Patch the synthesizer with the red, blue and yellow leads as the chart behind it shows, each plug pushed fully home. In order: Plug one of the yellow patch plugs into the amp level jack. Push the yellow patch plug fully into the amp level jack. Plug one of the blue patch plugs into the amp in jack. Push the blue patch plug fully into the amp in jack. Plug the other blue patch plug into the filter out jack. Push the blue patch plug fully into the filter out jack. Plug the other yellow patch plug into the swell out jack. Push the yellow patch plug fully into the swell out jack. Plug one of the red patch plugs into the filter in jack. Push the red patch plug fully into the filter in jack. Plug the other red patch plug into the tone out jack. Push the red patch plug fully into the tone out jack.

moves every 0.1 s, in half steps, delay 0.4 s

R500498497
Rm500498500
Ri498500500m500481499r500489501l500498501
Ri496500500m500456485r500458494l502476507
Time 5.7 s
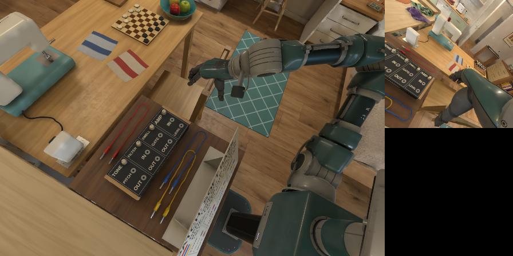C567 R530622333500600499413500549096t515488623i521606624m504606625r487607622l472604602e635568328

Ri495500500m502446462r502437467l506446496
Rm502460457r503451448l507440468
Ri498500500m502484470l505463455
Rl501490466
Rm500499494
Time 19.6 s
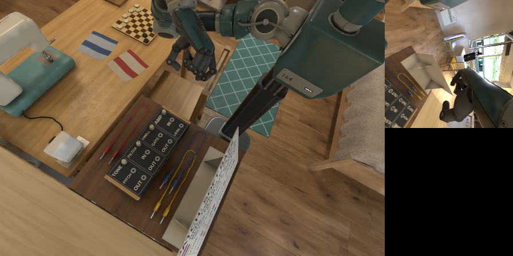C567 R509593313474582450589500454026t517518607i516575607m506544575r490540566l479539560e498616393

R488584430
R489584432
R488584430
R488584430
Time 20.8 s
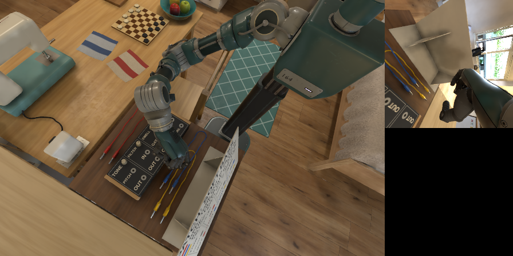C567 R500647270474582450589500454026t517518607i516575607m506544575r490540566l479539560e509640372

R488574440
R489570448
R491566453
R492560461
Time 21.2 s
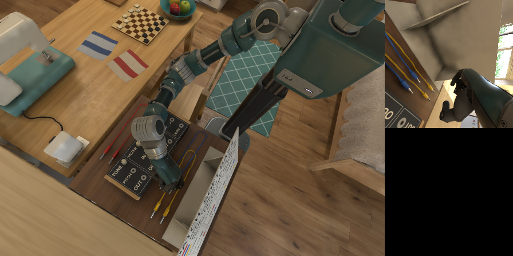C567 R497665256473582450588500453026t517518607i516575607m506544575r490540566l479539560e514643361

R494552467
R495544471
R498532478
R499520486
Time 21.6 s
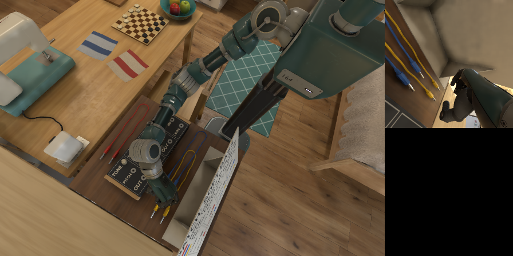C567 R495680245473582450588500453026t517518607i516575607m506544575r490540566l479539560e517645351

hold
hold
hold
hold
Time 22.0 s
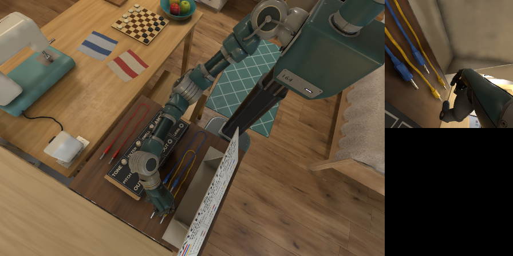C567 R494688239473582449588500453026t517518607i516575607m506544575r490540566l479539560e519645345

hold
R501504502500502500500t500503499i500499500
R498510504t500505499i501495499m500500499r500500499l500500499
R493518508t500502500i500498501r499500500l501500500
R491522508500502500500t500502500i500497500r499500500
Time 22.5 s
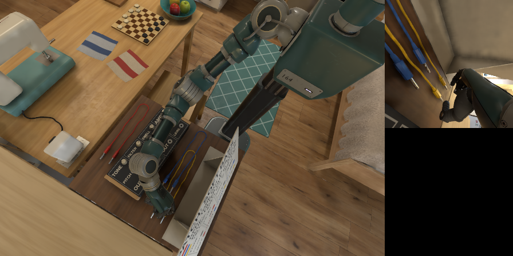C567 R494689239473582449588500453026t517518607i516575607m506544575r490540566l479539560e519645345

R491526508t500509498i501491497m500500497r500500498l500501498
R493526508t500500499i500499500m500500501r501500500l500501500
R495522507t500498500m500500501l500500501
R495516504t500496501r500500501
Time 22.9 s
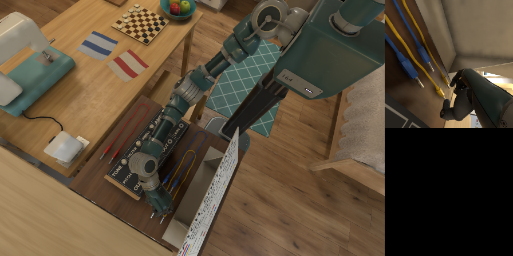C567 R492693240472582450588500452021t517522606i517572608m506544574r490540566l479539560e519645345

R497510503
R497504503
R500502503
hold
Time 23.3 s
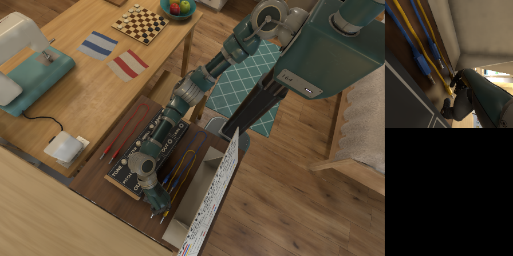C567 R490698241472582450588500452019t517523606i517570608m506544574r490540566l479539560e520645345

hold
hold
hold
R504502502500500500500t501505500i501495500
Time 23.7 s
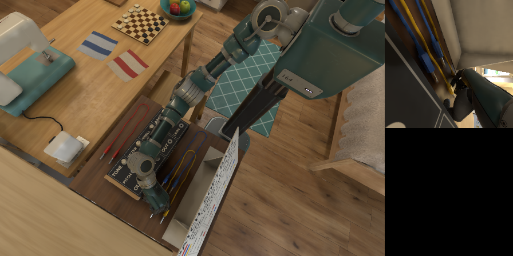C567 R490698241472582450588500452020t517523606i517571607m506544574r490540566l479539560e520645344

R506502501
R507502499
R507504499i500495500
R508504501t500501500
R508504501500502500500t500502500i500496500
R508504501t500503500i500495500
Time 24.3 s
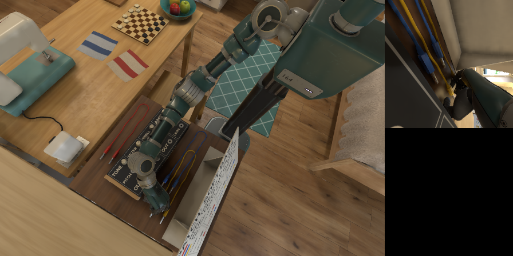C567 R490698241473582449588500452014t517527606i517567607m506544574r490540566l479539560e520645344

R510504502t500503500
Rt500503500i500496500
R507504502t500503500i500496500
Rt500503501i500496501
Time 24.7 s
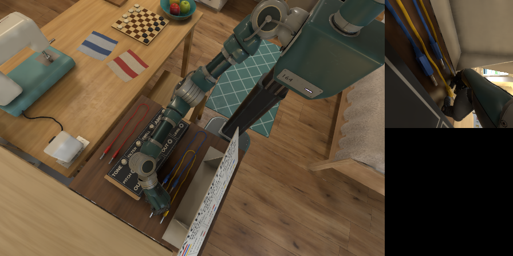C567 R491698241472582450587499451009t517529606i518563607m506544574r490540566l479539560e521646345

Rt501503500i501496500
Rt501501499i500499499
R503506503t501506496i501494496m500500498r500500498l500500498
Rt502510494i502490494m500500497r500500497l501500497
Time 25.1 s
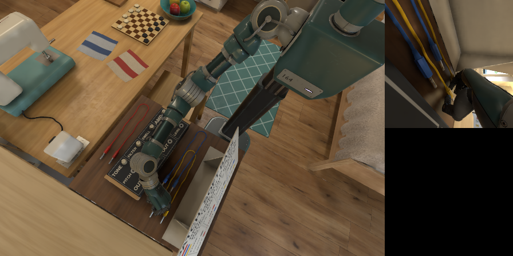C567 R492698241472582449587499451004t517533606i518559608m506544574r490540566l479539560e521646345

Rt502511495i502489495m500500497r500500497
Rt501512495i502488495m500500497r500500497l501501497
R503498503i502488494m500500497r500500497
R503490503m500500497r500500497l500500498
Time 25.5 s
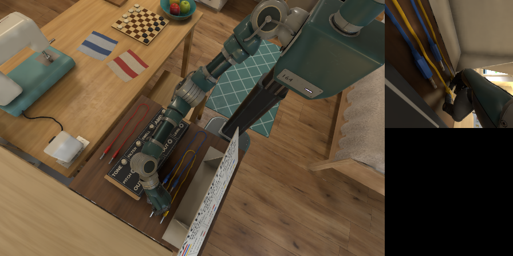C567 R492698241472582450587499451003t517534605i518559607m506544572r490540564l479539558e521646345

R504476505502500499500i503488493m500500497r500500497l500500498
R505460506501504494500t501508496i502491496m500500497l500500498
R506448513506508488500t501505497i500494497m500500497r500501497l500501498
R506442521508512481500t501504498m500500497l500501498
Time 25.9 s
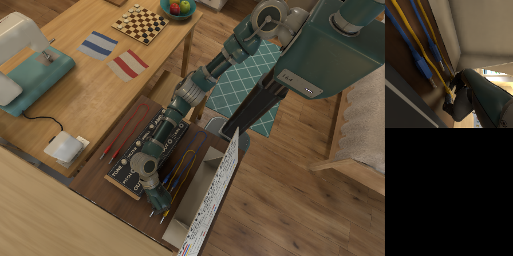C567 R492698241472582450587499451002t517534606i518559607m506544568r490540560l479540555e521646345

R506438523511516476500
R508442527513518472500m500501498r499501499l500501499
R510440528513518469500
R512444531515518468500
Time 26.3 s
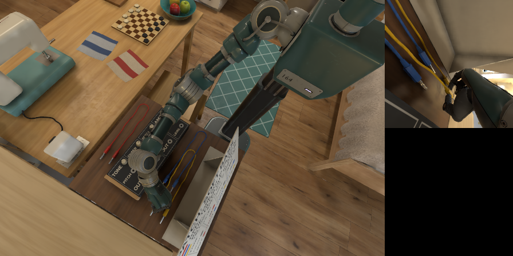C567 R493688244476586454584494446002t517534606i518558608m506544564r490541557l479541552e518645348

R512450537515518468500r500502499
R512460544513520469500
R517472553513520469500
R518480560516518469500
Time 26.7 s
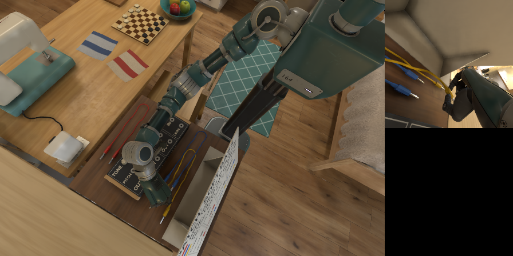C567 R495677250490593465574483435003t518534606i518558608m506545562r490542556l478542551e515644352

R520486563515518468500t500506497
R520488563513520469500t500505498e510512548
R520490566513520469500e513512548
R520488566515518468500t501505498
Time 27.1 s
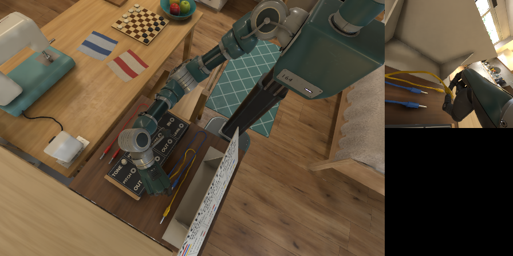C567 R498670260508596475559475423003t518534606i518558608m506545562r490543556l478542551e514644360

R518490565515518468500t501506497i501493496
R518490565516518469500t501505498i501494497
R520490566516520469500
R520490566515520468500
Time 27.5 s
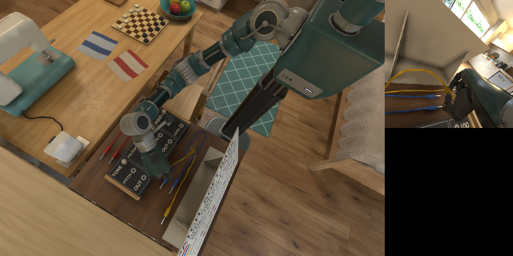C567 R502668274527595482541472413003t517534606i518558608m506545562r490543556l478542551e517646371

R520490566515518468500
R520490566515518468500t500506497
R520490566513518469500t500505498
R523492567513520469500t500506497
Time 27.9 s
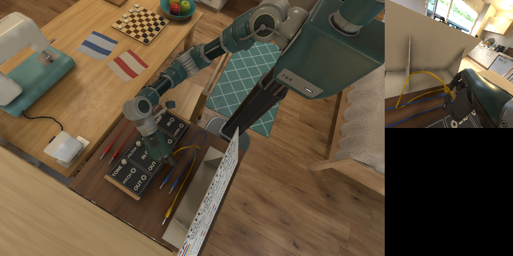C567 R506665288545588486522474406003t518534606i518558608m506545562r490543556l478542551e520647383

R521494565515518468500
R520500566516518469500t500505498
R518510565515518470500i501494496
R520520563513518472500i501494497
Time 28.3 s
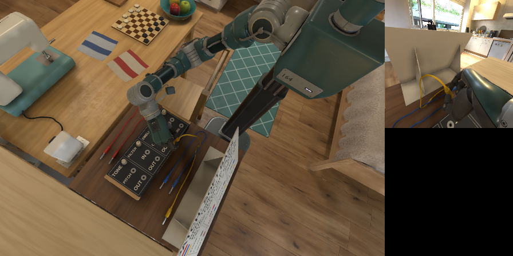C567 R511663302562577487503481402003t517534606i518558608m506545562r490543556l478542551e526647395

R518524557512514473500
R516526549510512477500
R510522535507508484500
R509516524505506491500
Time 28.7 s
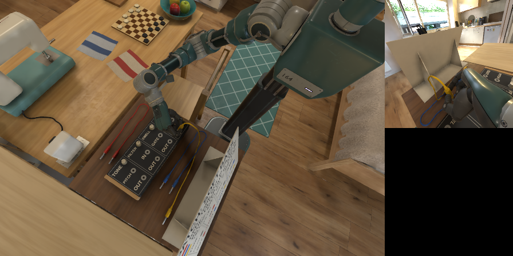C567 R515664315576564484486492401003t517534606i518558608m506545562r490543556l478542551e534646407

hold
hold
hold
hold
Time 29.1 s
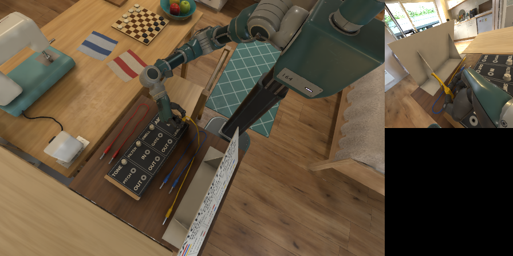C567 R517668323582554482479500402003t517534606i518558608m506545562r490543556l478542551e540646412

hold
R503504500
R500508500
R500516500
R499522498
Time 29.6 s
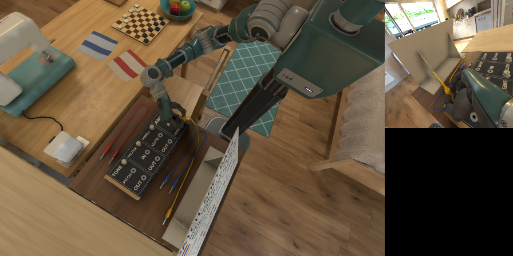C567 R517669323582554482478500402003t517534606i518558608m506545562r490543556l478542551e540646413

R500524500
R500520500
R500518500
R500516500
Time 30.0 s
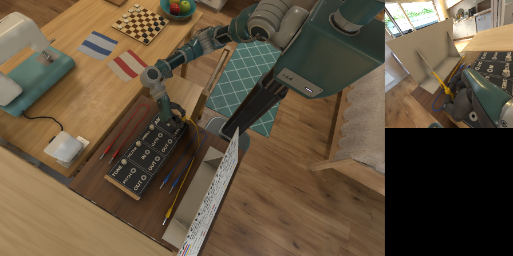C567 R517671324582554482479500402003t517534606i518558608m506545562r490543556l478542551e540646412

R502512499
R503506500
hold
hold
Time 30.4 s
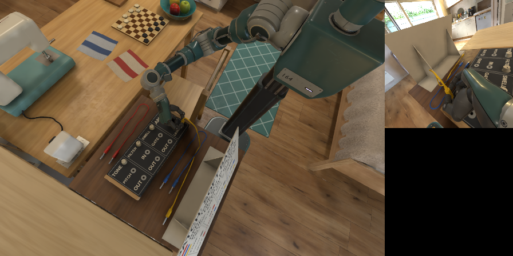C567 R517676324582554482479500402003t517534606i518558608m506545562r490543556l478542551e541647411

R502500499
hold
hold
hold
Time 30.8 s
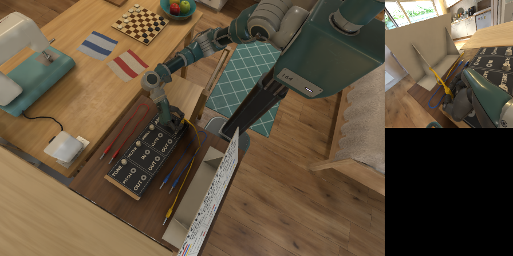C567 R517677324582554482479500402003t517534606i518558608m506545562r490543556l478542551e541647411

R501502502500500503500t501507497i502493496
R500504503501500507500i502492495
R500508503504500517500t501509496i502491495
R498512501506500526500
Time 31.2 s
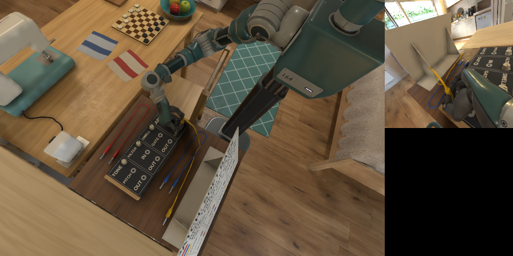C567 R517677324582554482479500402003t517534606i518558608m506545562r490543556l478542551e541647411

R500516500508500532500t500510496i501490495
R500520500508500535500t499512495i501489494
R500522500507500531500t500514493i502487492
R500526500506502526500t500516492i502486492
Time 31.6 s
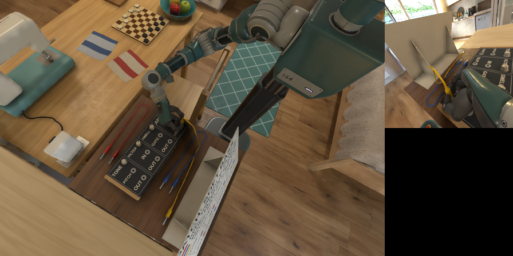C567 R516678324576563483479500402003t519534606i520558607m506545562r490543556l478542551e541646412

R500528500504500517500t500518490i503484490
R503528500503500507500t500519489i503483490
R504526499i503484490
R507524499
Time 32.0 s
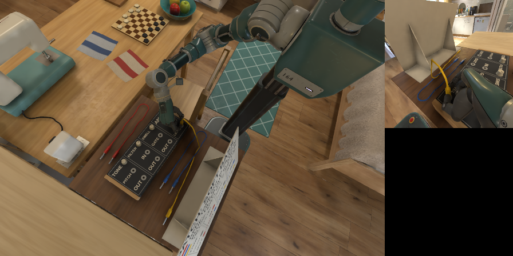C567 R515682324560579486478500402003t519533607i519557607m506545562r490543556l478542551e543645415

R507514499500500500500t502515492i502486492
R511508501t503509496i502491496
R510502500t503507498i501493498m500500501r500500501
R511498501t502504499i501495499m500500502r500499502l500500501
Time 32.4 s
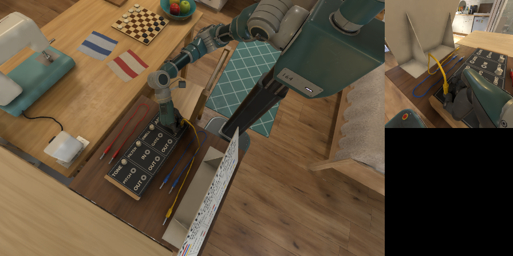C567 R514686324557581487478500402000t516541602i520552604m506545562r490543555l478541551e543645415

Rt502502500i500497500m500499503r500499503l500499502
Rt502500501i500499501m500499504r500499503l501499503
R510500500m500499504r500499503l501499503
R510500500i500498500m500500504r500499503l501499503
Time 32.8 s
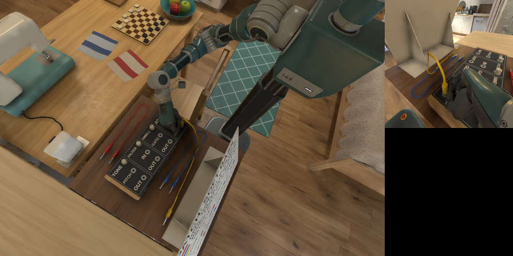C567 R514686324557581487478500402000t516541604i520552605m506545563r490543556l478542551e544645415

Rt502501500i500498500
Rm500500502r500500502
hold
hold
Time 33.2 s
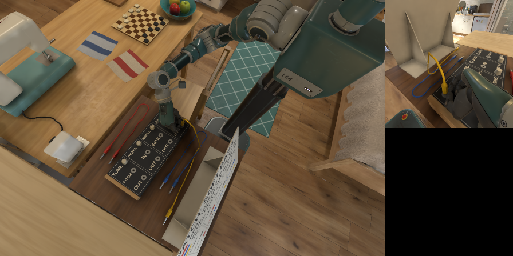C567 R514685324557581487478500402000t516540605i519552606m506544569r490541561l479540555e544645415

Rt502500500i500499500m500500501l500500501
Rt501495502i499505501m500500502r500500502l500500502
R510500500t501491503i498511501m500500502r500499503
Rt501491501i498512501m500500502r500499503l500500502
Rt501491501m500500502l500500502
Rt501495500m500500502r500500501l500500502
Rt500498500l500500502
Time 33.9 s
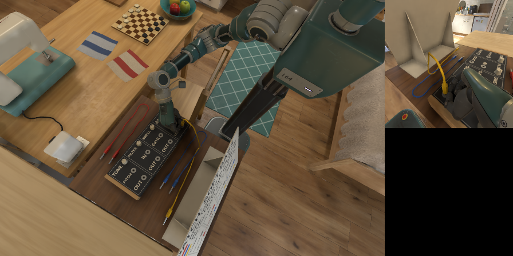C567 R514685324557581487478500402000t516536606i519557607m506543572r490541564l479539557e544645415

hold
R502498499t500501500
R502494499
R503486500
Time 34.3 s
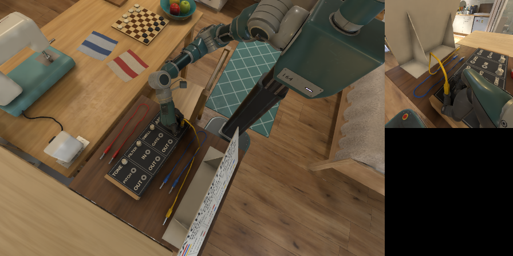C567 R515685324557581487478500402011t517528606i517565608m506543574r490540566l479539560e544645415

R506476501
R507470499l500500499
R507466499
R506468501
R506474501
